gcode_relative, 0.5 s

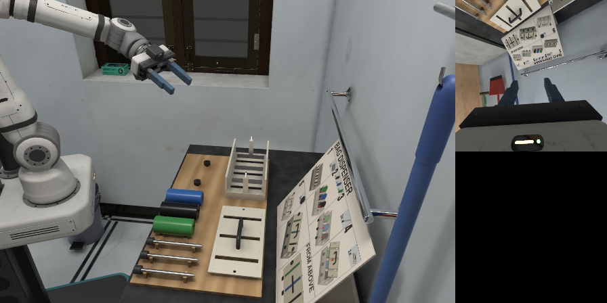R 460 -121 1236, 56 -69 -45, 80 59 10, 55. Base. Camera 337 -987 1551, 24 82 -51, 96 -28 0

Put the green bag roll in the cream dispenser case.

G91 G1 X-26.9 Y-27.8 Z-21.7 A15.6 B-2.1 C-13.7 S54.6
